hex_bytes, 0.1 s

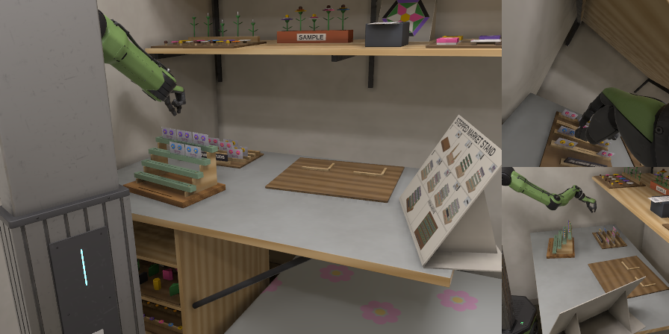R -301 357 1900, 16 97 16, 68 -22 70, 0, tips 21 36 125, 21 57 126, 6 34 78, -10 33 67. Base. Camera 559, -1 30 95, 100 3 0

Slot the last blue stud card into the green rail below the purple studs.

7F98B68B97D7803756FFF800800800800800800800800800800800800800800800
